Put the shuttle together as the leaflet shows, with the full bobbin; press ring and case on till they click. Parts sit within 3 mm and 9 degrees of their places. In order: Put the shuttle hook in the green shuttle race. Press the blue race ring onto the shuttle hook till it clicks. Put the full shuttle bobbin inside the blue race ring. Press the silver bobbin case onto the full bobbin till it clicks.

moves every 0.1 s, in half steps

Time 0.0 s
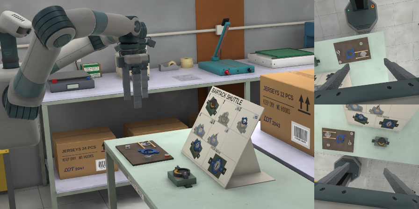C513 R472602690500600500532500405128e423526621 L474615784500600500468500595128e424559852

R496498502 L496498502
B501497495
B502489482
B503478464
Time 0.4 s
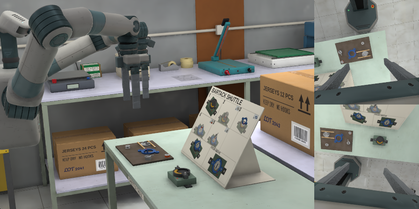C513 R472601685500600499529499404128e422526618 L477615779500600499471501596128e427559849

B504468448
B505462437
B505458432
B505459432
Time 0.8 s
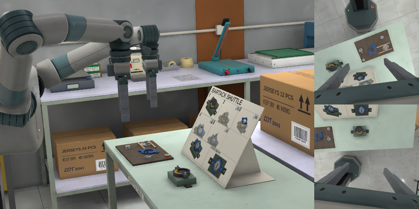C513 R467602646500600500511500401128e407526592 L489615737500600500489500599128e451559819

B504463438
B503471449
B502480466
B501491484
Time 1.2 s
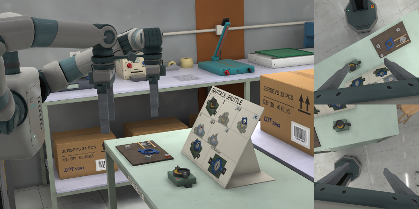C513 R458602620500600501498501400128e389526573 L491614708500600501502499600128e467559791

R500496509
hold
hold
hold
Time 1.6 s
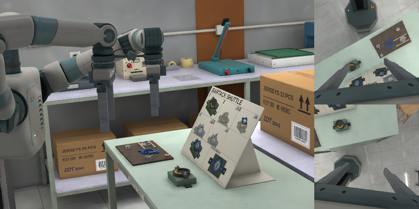C513 R458602622500600500498500400128e389526572 L492615710500600500502500600128e467559790

hold
hold
hold
hold
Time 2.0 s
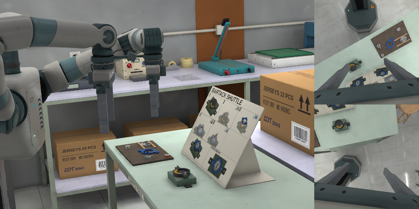C513 R458602620500600500498500400128e388526572 L491615708500600500502500600128e467559789

hold
hold
hold
L494510520500498500460
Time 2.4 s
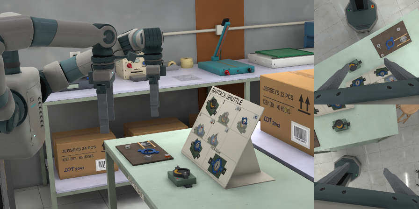C513 R458602620500600500498500400128e389526572 L492615708500600500502500600128e467559789

L490522544500494500460
L485542577500488500460
L480556601500484500460
L477568618500482500460
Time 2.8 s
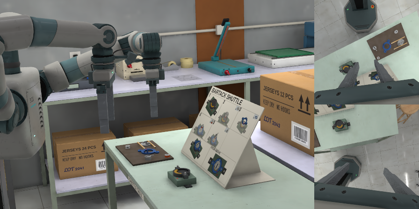C513 R458602621500600500498500400128e389526572 L490621719500600500496500600046e466562798

L472572627500482500489e469546624
L472576631500480500500e461546626
L470576632500480500500e453550627
L471578634500480500500e447554623
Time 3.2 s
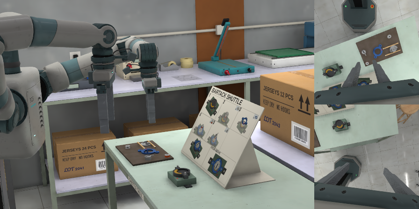C513 R458602621500600500498500400128e389526572 L486633739501600500486500599045e461569818

L471578634500480500500e440556620
L471578634501480502500e434556616
L473576633501480502500e426552613
L473576629500480500500e424554603
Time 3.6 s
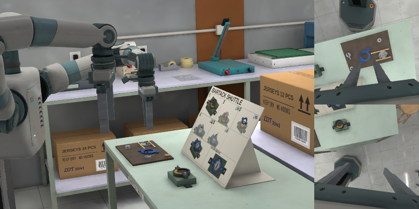C513 R458602621500600500498500400128e389526572 L482645759500600500475500597045e451578836

L473572624500482500500e421550596
L476568610500484500500e426546582
L478560591500486500500
L484554562
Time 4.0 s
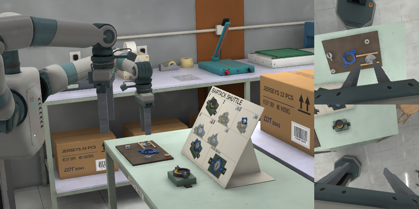C513 R458602621500600500498500400128e389526572 L478656776500600499467501594045e439585850

L492546535
L496532515
hold
hold
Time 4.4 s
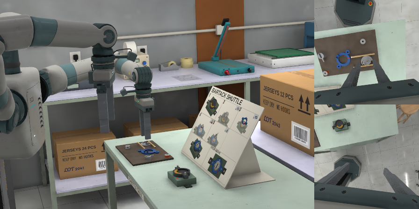C513 R458602621500600500498500400128e389526572 L478661779500600499466501594045e436588853

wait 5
L497496499
hold
hold
L498508501500498500500
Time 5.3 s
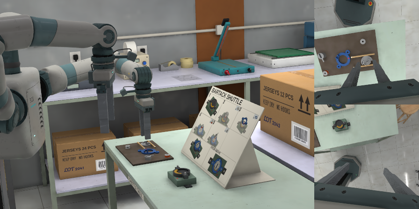C513 R458602621500600500498500400128e389526572 L478660779500600500466500594045e436588853

L498518501
L496530502
L498532501
L498528501
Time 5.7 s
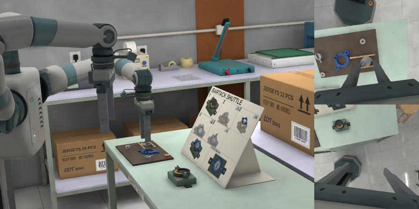C513 R458602621500600500498500400128e389526572 L478664779500600500465500594045e436590853

L498522501
hold
hold
hold
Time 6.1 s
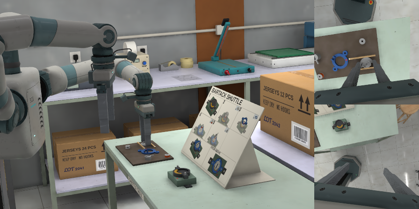C513 R458602621500600500498500400128e389526572 L478667779500600500465500594045e436592853

hold
L498500501
L500502500
hold
hold
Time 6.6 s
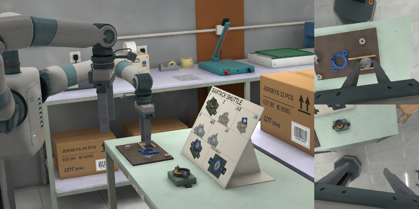C513 R458602621500600500498500400128e389526572 L478668779500600500465500594045e436592853

hold
hold
L497500499500500500460
L497500499500500500460
L497500499500500500468
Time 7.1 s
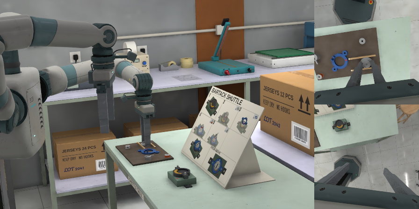C513 R458602621500600500498500400128e389526572 L478668779500600500465500594031e436592853

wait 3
L497502499503500501500
L497504499505500502500
hold
L498504501505500502500
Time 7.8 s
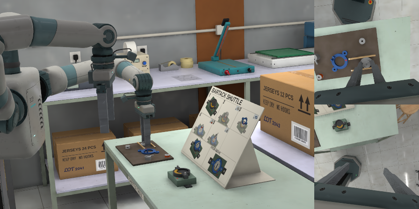C513 R458602621500600500498500400128e389526572 L478668779500600501465499594031e437592853

L498504501505500502500
hold
L498504501505498502500
L498502501505498502500
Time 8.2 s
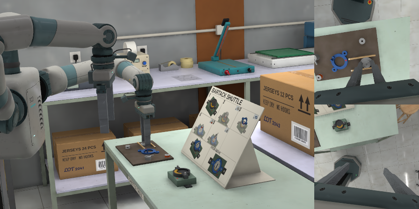C513 R458602621500600500498500400128e389526572 L478668779500600502466498594031e437592852

L497502499506498504500
hold
L497502499508500503500
hold
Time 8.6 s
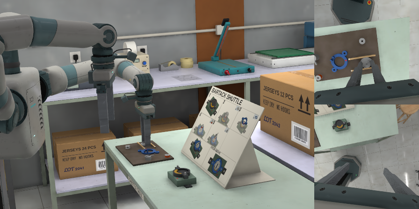C513 R458602621500600500498500400128e389526572 L478667779499600503465497594031e438591851

hold
hold
L498502501506500504500
hold
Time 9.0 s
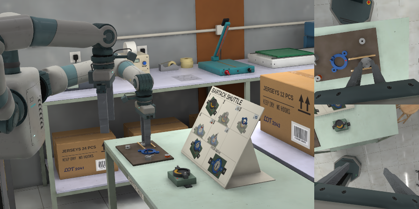C513 R458602621500600500498500400128e389526572 L478667779499600504465496594031e439591851

L498502501508500503500
hold
hold
hold
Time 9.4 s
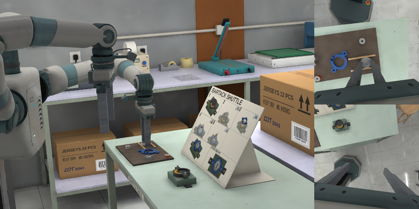C513 R458602621500600500498500400128e389526572 L478667779498600505466494594031e440591850

L498502501508500503500
hold
hold
hold
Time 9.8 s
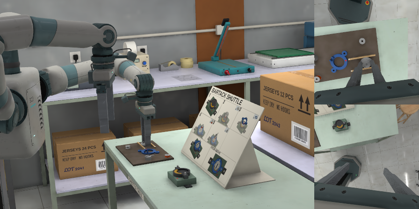C513 R458602621500600500498500400128e389526572 L478667779498600507466493594031e440591849

L496502502506498504500
hold
hold
hold
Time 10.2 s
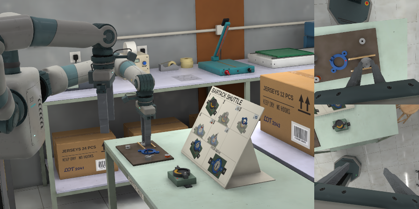C513 R458602621500600500498500400128e389526572 L478667779497600508466492594031e441591849

hold
L496504502505500502500
L498504501505500502500
L498504501507500501500
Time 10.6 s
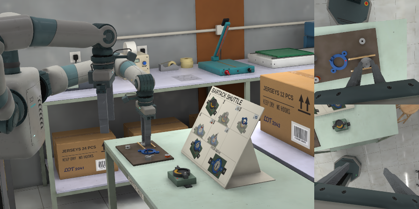C513 R458602621500600500498500400128e389526572 L478667779497600509466491593031e442590848

hold
L498502501
L498502501505500502500e512494488
L498502501507500501500e515492484
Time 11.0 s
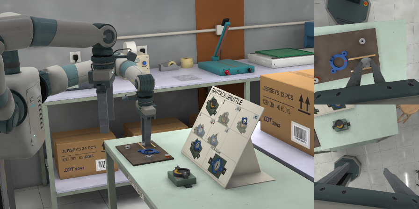C513 R458602621500600500498500400128e389526572 L478667779496599510466489593031e442590847

hold
L498502501508500503500
hold
hold
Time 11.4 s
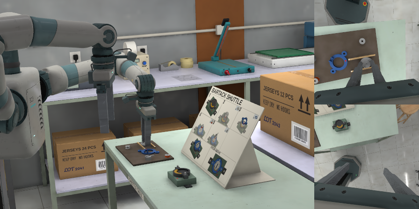C513 R458602621500600500498500400128e389526572 L478667779496599512466487593031e444589846

L498502501508498503500
hold
hold
L498502501507500501500
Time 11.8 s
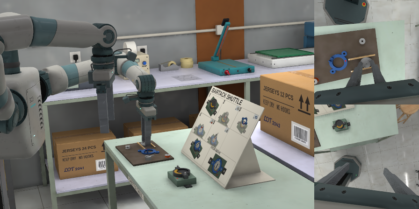C513 R458602621500600500498500400128e389526572 L478667779495599514466485593031e445589845

L498502501507500501500
hold
L498502501507500501500
hold
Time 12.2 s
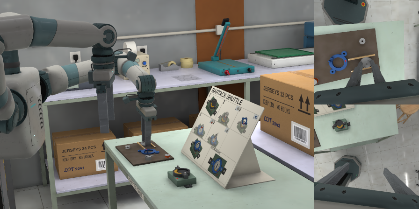C513 R458602621500600500498500400128e389526572 L478667778495599515466484593031e445588844

L498502501508500503500
hold
hold
L498502501508500503500
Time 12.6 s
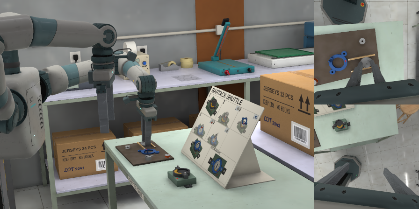C513 R458602621500600500498500400128e389526572 L478667778494598517466482592031e446588843

hold
hold
L498502501508500503500
hold
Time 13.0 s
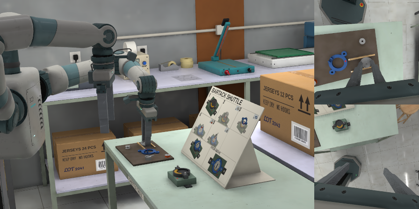C513 R458602621500600500498500400128e389526572 L478666778493598519466480592031e447588842

hold
L499502503507500501500
hold
L499504503505500502500
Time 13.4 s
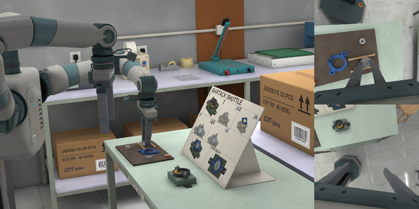C513 R458602621500600500498500400128e389526572 L478666778493598520466479592031e448588841

hold
hold
hold
hold
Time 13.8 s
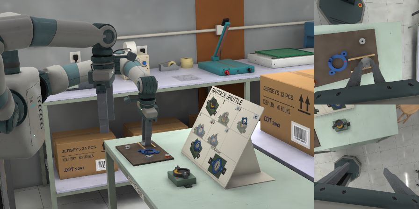C513 R458602621500600500498500400128e389526572 L478666778492597521466478591031e449588841

L496504502504500500500
hold
L496504502505500502500
hold
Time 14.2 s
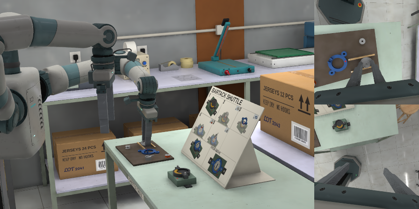C513 R458602621500600500498500400128e389526572 L478666778492597522467477591031e449588840

L496504502505500502500
L496504502508498503500
hold
hold
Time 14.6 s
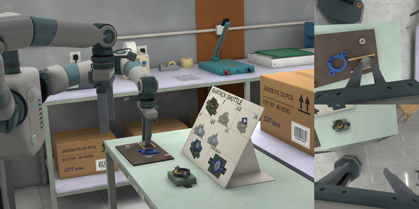C513 R458602621500600500498500400128e389526572 L478666778492597523467476591031e450587840

L496502502508500503500
hold
L496502502508500503500
hold
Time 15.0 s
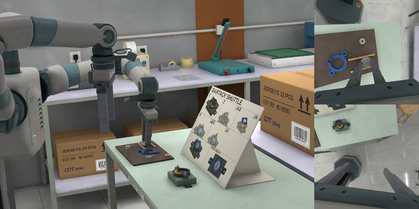C513 R458602621500600500498500400128e389526572 L478666778491597525467474591031e450587839

L496502502508500503500
hold
L496502502508500503500
hold
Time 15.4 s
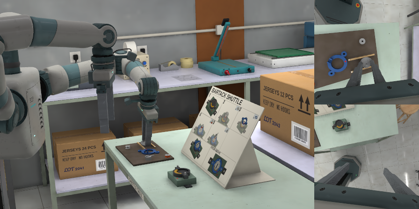C513 R458602621500600500498500400128e389526572 L478666778491596526467472590031e451587838

L496502502508498503500
L496502502508498503500
L496502502508498503500
L496502502508500503500
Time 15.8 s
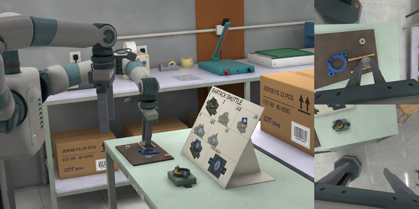C513 R458602621500600500498500400128e389526572 L478666778490596528467471590031e452587837

L498502501508500503500
L498502501508500503500
L498504501508498503500
hold
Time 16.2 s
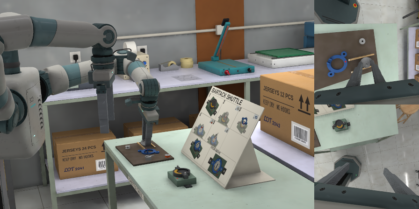C513 R458602621500600500498500400128e389526572 L478666778489594532467467588031e454587834

L496504502
L496504502503500501500
L496504502503500503500
hold
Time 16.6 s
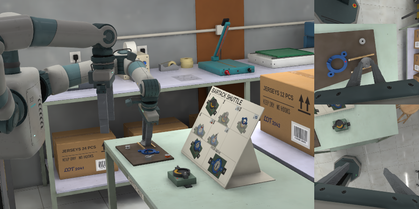C513 R458602621500600500498500400128e389526572 L478666778488594532467465588031e454586833

L496504502503500503500
hold
hold
hold
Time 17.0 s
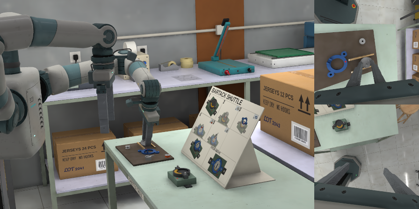C513 R458602621500600500498500400128e389526572 L478665778488593534468464587031e455586833

L496504502503500501500
hold
L496504502505500502500
hold
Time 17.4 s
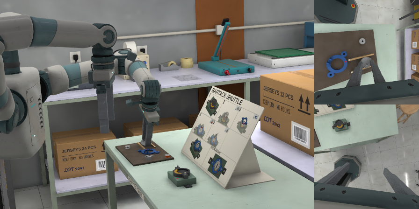C513 R458602621500600500498500400128e389526572 L478665778487593535468463587031e455586832

hold
L496504502503500503500
hold
L496504502505500502500
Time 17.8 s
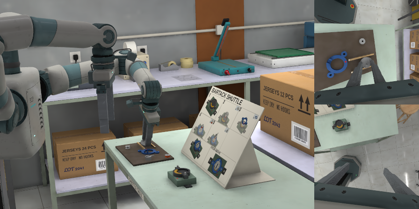C513 R458602621500600500498500400128e389526572 L478665778486592537468461586031e456586831

hold
L496504502505500502500
hold
hold
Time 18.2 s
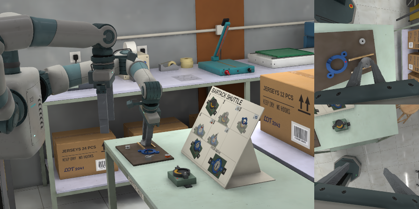C513 R458602621500600500498500400128e389526572 L478665778486591539468459585031e457586829

hold
L497498503e501490497
L497492503e500478496
L497486503e499466494
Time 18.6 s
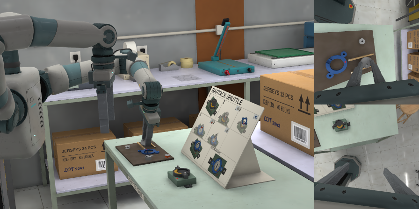C513 R458602621500600500498500400128e389526572 L478665778485591539468458585031e457585829

L498480501e499466494
Le499472494
L497488499
hold
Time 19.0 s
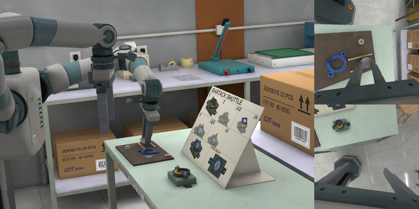C513 R458602621500600500498500400128e389526572 L478663778485591539468458585031e457580828

hold
hold
hold
L499478498495500498500
L501456493489496494500
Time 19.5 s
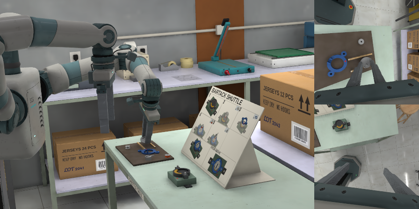C513 R458602621500600500498500400128e388527572 L478662778486591538468459586031e457580828

L508440470487478486500
L516438444488458479500
L526454418492436473500
L533474399493424470500
